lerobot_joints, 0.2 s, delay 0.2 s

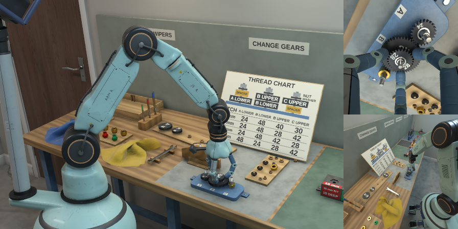R joints 63 27 113 11 37 -61, 189 -405 49, 0 0 -100, 98 -19 0, 42, tips 0 -30 146, 26 15 146, -24 13 146. Torso joints 287. Base. Camera -1067 -644 863, 87 28 -40, 27 -96 -7
{"j1.pos": 63.3, "j2.pos": 27.2, "j3.pos": 113.2, "j4.pos": 10.6, "j5.pos": 37.1, "j6.pos": -60.9, "grip.pos": 30, "thumb_x.pos": 0.0, "thumb_y.pos": -30.5, "thumb_z.pos": 146.2, "index_x.pos": 26.2, "index_y.pos": 14.5, "index_z.pos": 146.5, "middle_x.pos": -23.6, "middle_y.pos": 13.5, "middle_z.pos": 146.0, "t1.pos": 286.8, "forward.pos": 0.0, "left.pos": 0.0, "turn_left.pos": 0.0}

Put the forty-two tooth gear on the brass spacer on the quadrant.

{"j1.pos": 63.7, "j2.pos": 23.0, "j3.pos": 112.1, "j4.pos": 9.5, "j5.pos": 42.4, "j6.pos": -60.8, "grip.pos": 47, "thumb_x.pos": 0.0, "thumb_y.pos": -43.6, "thumb_z.pos": 146.2, "index_x.pos": 38.8, "index_y.pos": 22.0, "index_z.pos": 146.4, "middle_x.pos": -37.4, "middle_y.pos": 21.8, "middle_z.pos": 145.9, "t1.pos": 286.8, "forward.pos": 0.0, "left.pos": -0.1, "turn_left.pos": 0.0}
